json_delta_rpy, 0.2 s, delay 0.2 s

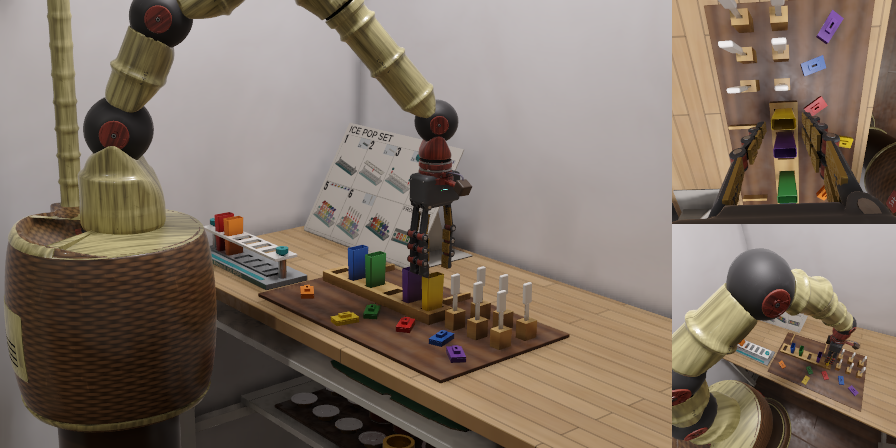R 588 -220 126, 0 0 -100, -97 -23 0, 58. Base. Camera -406 -1923 767, 40 87 -28, 91 -42 0

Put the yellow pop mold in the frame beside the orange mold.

{"arm": {"position": {"x": 0.2, "y": -0.1, "z": -11.5}}}
